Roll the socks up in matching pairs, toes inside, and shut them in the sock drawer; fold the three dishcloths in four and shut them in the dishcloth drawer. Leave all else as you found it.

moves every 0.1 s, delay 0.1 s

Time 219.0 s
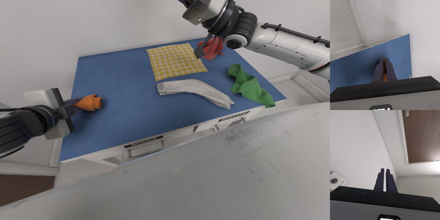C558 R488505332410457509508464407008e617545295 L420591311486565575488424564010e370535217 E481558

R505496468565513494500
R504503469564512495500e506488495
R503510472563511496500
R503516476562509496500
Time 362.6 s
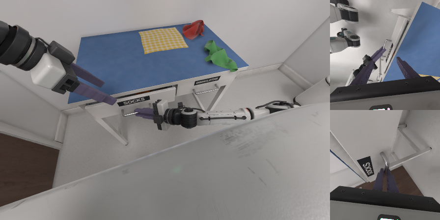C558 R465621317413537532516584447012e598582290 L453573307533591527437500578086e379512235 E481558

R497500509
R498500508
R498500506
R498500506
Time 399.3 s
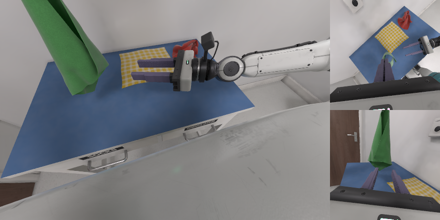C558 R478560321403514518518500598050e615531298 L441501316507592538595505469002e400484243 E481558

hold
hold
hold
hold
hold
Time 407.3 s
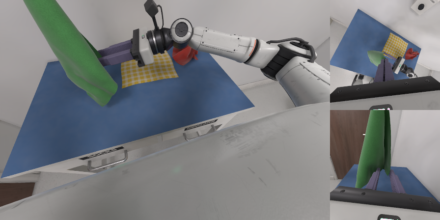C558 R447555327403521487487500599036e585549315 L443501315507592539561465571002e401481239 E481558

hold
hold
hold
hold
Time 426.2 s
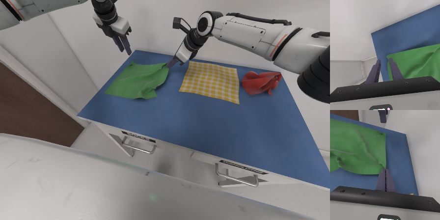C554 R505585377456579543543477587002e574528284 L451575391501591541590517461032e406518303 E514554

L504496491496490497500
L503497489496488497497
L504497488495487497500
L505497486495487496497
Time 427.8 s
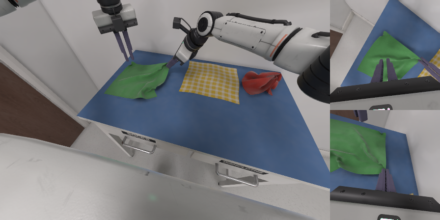C554 R505585377456579543543477587002e574528284 L462570365504599511590492543012e408514303 E514554

L509500485495487496500e497496497
L510501485495488496500e498497498
L512502484495488496500
L513504483495487496500
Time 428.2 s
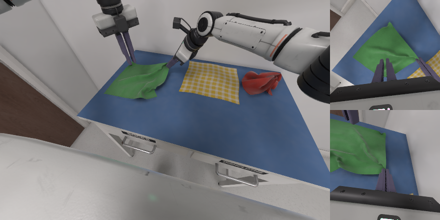C554 R505585377456579543543477587002e574528284 L466570358508600505579491561009e407513303 E514554

L513505482495486496500
L514506481494486495503
L515507482494486495503
L515507482495486496503
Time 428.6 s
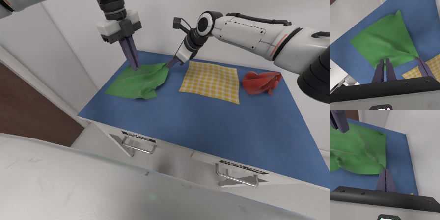C554 R505585377456579543543477587002e574528284 L472573350515599499563491577009e405515302 E514554

L516508482495487496497
L515508482495488496497
L515508483495488496500e496501498
L514509484496489496497e496500498
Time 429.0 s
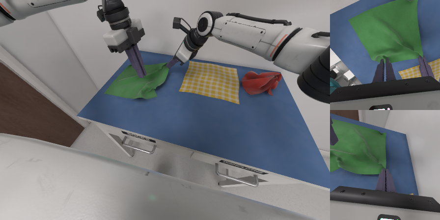C554 R505586377456579543543477587002e574528284 L479576342521598495546494589005e404517302 E514554

L513509486496490496500
L511509488496491497497
L509509490497493498500
L508509491498494498500
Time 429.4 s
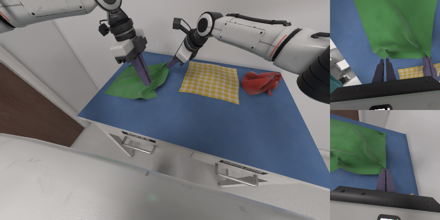C554 R505586377456579543543477587002e574528284 L485580336527596493530498595008e402518301 E514554

L506509494498496498500
L503509496499498499500
L501509498
L500509500
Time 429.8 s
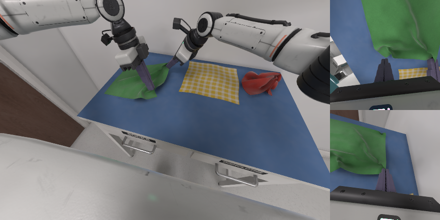C554 R505586377456579543543477587002e574528284 L487585333530595493524500597000e402520301 E514554

L500510500
L500510500
L500508500
L500506500
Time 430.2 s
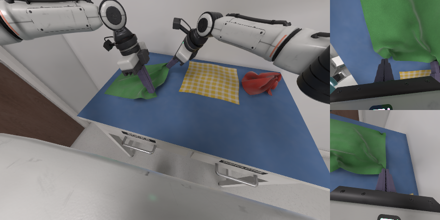C554 R505586377456579543543477587002e574528284 L487589333530595493524500597000e401522301 E514554

hold
L500501500
hold
hold
L502503501
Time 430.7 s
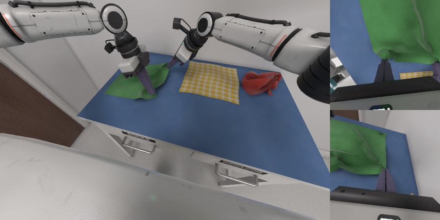C554 R505586377456579543543477587002e574528284 L487590333530595493524500597000e401522302 E514554

L504506502
L505509502
L505509502
L504508502
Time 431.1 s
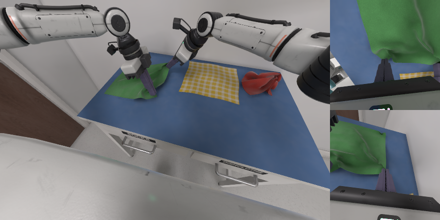C554 R505586377456579543543477587002e574528284 L489593333530595493524500597000e403523303 E514554

L504507502e504499502
hold
L501500501
hold
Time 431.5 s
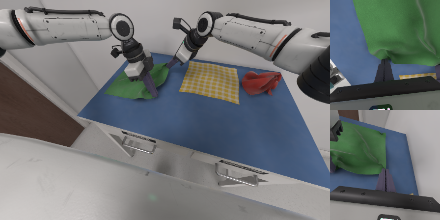C554 R505586377456579543543477587002e574528284 L491595334530595493524500597000e404523304 E514554

hold
L500501500
L500502499
L500502498
L500502496
L501502493
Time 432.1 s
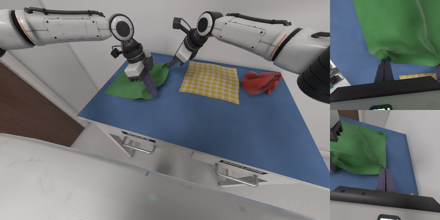C554 R505586377456579543543477587002e574528284 L491595334530595493524499597000e404523304 E514554

L501502492
L502502490
L502502489
L502502488
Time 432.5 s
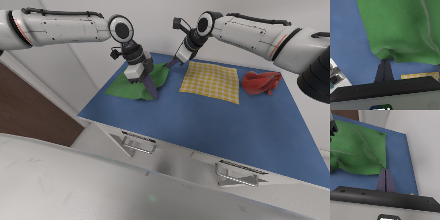C554 R505586377456579543543477587002e574528284 L491595331530595494524499597000e404523303 E514554

L503502488
L503502488
L503502487
L503502487
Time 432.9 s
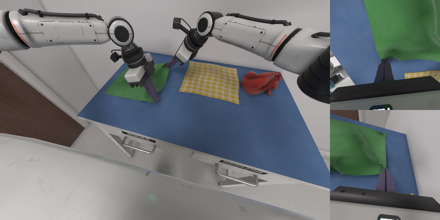C554 R505586377456579543543477587002e574528284 L492595327530595494524499597000e403523303 E514554

L502502488
L502502489
L502502490
L502502492
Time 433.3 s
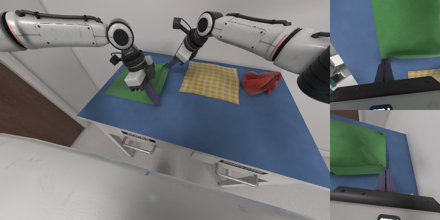C554 R505586377456579543543477587002e574528284 L493595322530595494524499597000e402523302 E514554

L501502494
L501502496
L501502497
hold
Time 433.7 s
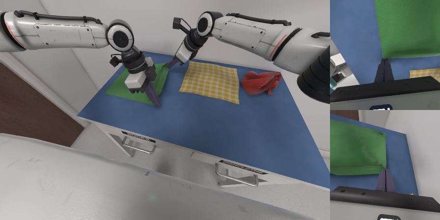C554 R505586377456579543543477587002e574528284 L494595321530595494524499597000e402523302 E514554

L500502498499500500500
R500500500500500500511 L500502498
R500500501
R501501502500500500525
R501502502
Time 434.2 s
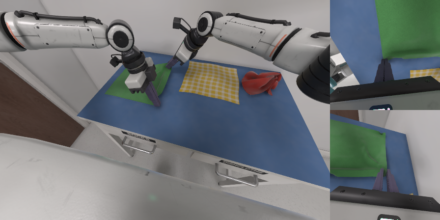C554 R505586377456579543543477587023e574528284 L494595320530595493524499597000e402523302 E514554

R501502502500500500513
R501501502 L500498498
R502500502 L500494498e500494499
R503495501 L500488500
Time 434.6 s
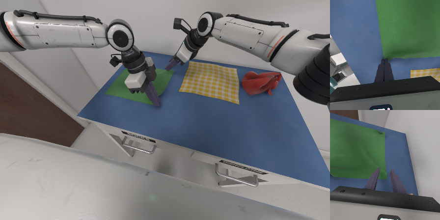C554 R506586378456579543543477587040e573529284 L494595320530595493524500597000e402523302 E514554

R503489500 L500484500
R504484500 L500484500
R505481500 L500486500500500500508
R506482499 L497490503
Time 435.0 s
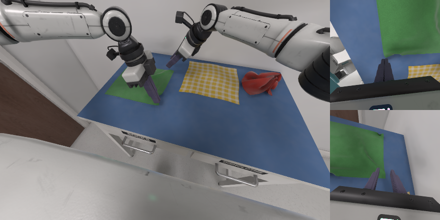C554 R507582378456579543543477587040e574527284 L494589320530595493524500597000e402520302 E514554

R505487499500500500503 L493492507500500500512
R502494497499499501500 L487493511499500499500
R500499493498498501505 L482494515499500499518
R498501487497497502500 L477494520
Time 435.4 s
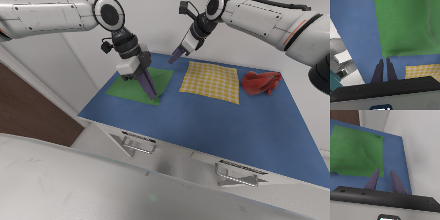C554 R509576377455579541542478588040e575525283 L489585324531595492524500597018e400519300 E514554

R497501483496496503503 L473494523500501499506e487502491
R497502480495496503500 L468495526e488501491
R495503477494495503500 L466495529500500499507
R494502475493494503500 L464495530500501499500
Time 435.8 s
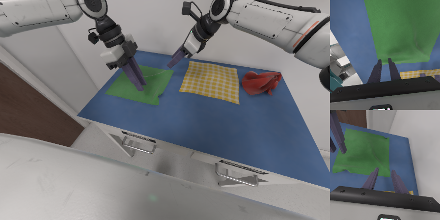C554 R508577369449579534538485591048e580525282 L476582334532594492525500597031e394520296 E514554

R495502475493494503505e509502497 L463496531500501499506
R495502477494495504500e509500497 L463496531
R496502479495495503503e508501497 L464497531500500500506
R497501483496496502500e506503498 L466497530499501499500
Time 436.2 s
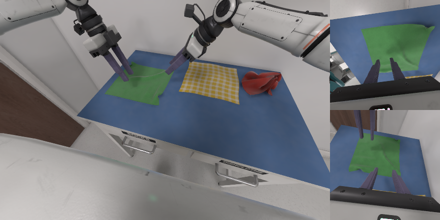C554 R506577358443579522530496595056e585526281 L460580348534594491525500597043e392522294 E514554

R497500488497497502500 L468497527500501499506
R499501493 L471497524
L475497522500500500507e509497506
R500500500499500500500 L480498518
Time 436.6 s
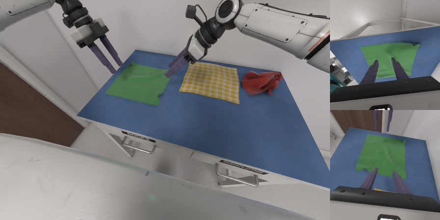C554 R505578354441579517527499596056e587527280 L446578360536593490527500596056e394523297 E514554

L485499513
L492500507
L498500502501500500500
L500500500
